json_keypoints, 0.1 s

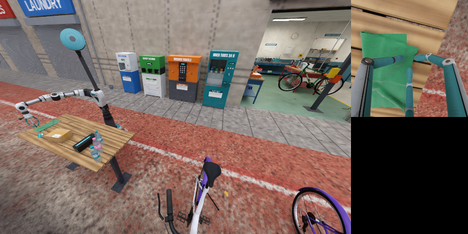R 756 -423 42, 0 0 -100, -30 -95 0, 27, tips 0 -20 200, 17 10 200, -17 10 199. Base. Camera 1321 1812 1046, -79 -28 -54, -34 94 1
{"arm": {"points": [756.5, -423.3, 162.1, 763.4, -400.7, 42.1, 749.1, -445.5, 42.1], "thumb": [0.0, -19.9, 199.7], "index": [17.5, 9.9, 199.7], "middle": [-17.0, 10.0, 199.5]}, "base": [0.0, 0.0, 0.000]}

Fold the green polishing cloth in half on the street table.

{"arm": {"points": [758.1, -422.0, 162.3, 766.6, -399.4, 42.2, 752.5, -446.6, 42.4], "thumb": [0.0, -22.4, 199.7], "index": [19.6, 11.4, 199.7], "middle": [-19.7, 11.5, 199.5]}}
